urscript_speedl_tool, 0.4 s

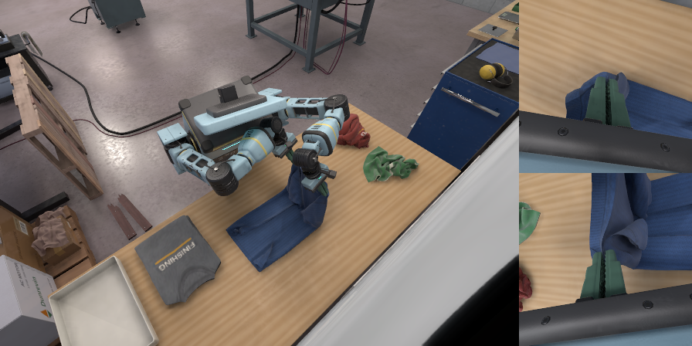R 130 920 761, 51 84 -21, -67 22 -71, 3. L 240 921 592, 46 88 -14, -67 24 -70, 3. Base. Camera 1207, -2 80 60, 100 3 0

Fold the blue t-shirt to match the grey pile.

speedl(in_tool([-0.002, 0.005, 0.002, 0.00, 0.00, 0.00]), a=5) # right
rq_move(255) # right
speedl(in_tool([-0.002, 0.004, 0.002, 0.00, 0.00, 0.00]), a=5) # left
rq_move(245) # left
set_base([0.000, -0.001, 0.000])
